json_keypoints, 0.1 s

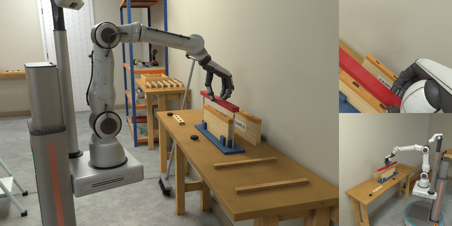R 632 -16 217, 0 0 -100, 99 -16 0, 26, tips 21 43 176, 30 91 178, 6 88 178, -18 86 172, -40 88 155. Base. Camera -255 -1187 511, 45 86 -25, 88 -47 -2
{"arm": {"points": [632.2, -16.6, 337.3, 609.6, -12.8, 217.4, 654.7, -20.1, 217.3], "thumb": [21.2, 42.8, 176.3], "index": [29.9, 91.0, 177.5], "middle": [5.5, 88.5, 178.0], "ring": [-17.8, 86.2, 172.5], "little": [-39.6, 88.2, 154.5]}, "base": [0.0, 0.0, 0.000]}

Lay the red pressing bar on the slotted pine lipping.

{"arm": {"points": [632.6, -15.7, 335.9, 617.2, -13.2, 215.9, 647.9, -17.9, 215.9], "thumb": [19.9, 73.8, 165.3], "index": [29.0, 75.8, 173.3], "middle": [6.5, 75.5, 172.0], "ring": [-16.8, 81.8, 170.6]}, "base": [-0.1, 0.2, 0.000]}
